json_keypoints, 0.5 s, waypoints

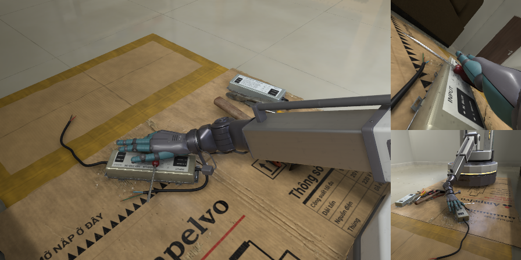R 794 122 12, 39 31 -87, 68 54 50, 26, tips 56 104 74, 27 140 92, 4 150 97, -13 108 119, -32 96 101. Camera 325 434 655, 51 -53 -68, -72 -69 0
{"arm": {"points": [746.3, 84.7, 116.1, 778.1, 109.4, 0.8, 809.2, 134.3, 23.8], "thumb": [55.9, 104.1, 74.1], "index": [27.0, 140.2, 91.8], "middle": [4.3, 149.9, 97.0], "ring": [-13.1, 108.3, 118.5], "little": [-32.2, 96.2, 101.1]}}

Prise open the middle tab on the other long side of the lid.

{"arm": {"points": [746.4, 84.8, 111.6, 778.3, 109.6, -3.7, 809.0, 134.2, 19.1], "thumb": [56.0, 104.2, 72.8], "index": [26.9, 140.2, 91.8], "middle": [4.5, 149.6, 97.1], "ring": [-13.1, 108.4, 118.7]}}
